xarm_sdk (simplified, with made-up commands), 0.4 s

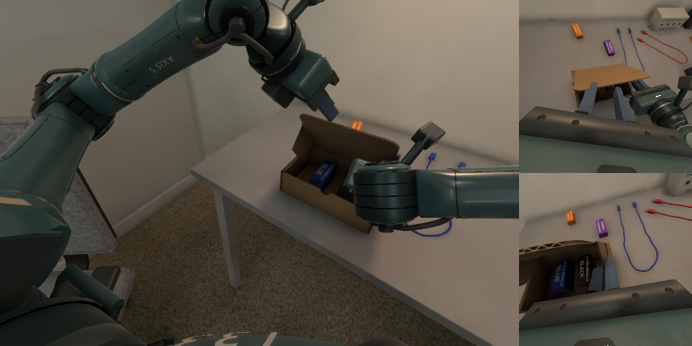R 504 -31 115, 83 -14 -54, -16 -99 1, 2. L 476 111 244, 59 -38 -71, -55 -84 -1, 30. Base. Camera 105 38 414, 67 34 -65, 46 -89 0
right.set_servo_cartesian([503.7, -31.3, 115.2, 179.1, -57.6, -8.3])
right.set_gripper_position(16)
left.set_servo_cartesian([476.1, 110.7, 243.6, -179.2, -44.7, -33.7])
left.set_gripper_position(234)
base.move(0.0, 0.0, 0.0)

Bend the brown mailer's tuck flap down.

right.set_servo_cartesian([503.7, -31.4, 115.6, 179.2, -57.8, -8.4])
right.set_gripper_position(1)
left.set_servo_cartesian([514.9, 85.9, 231.2, -180.5, -40.6, -41.3])
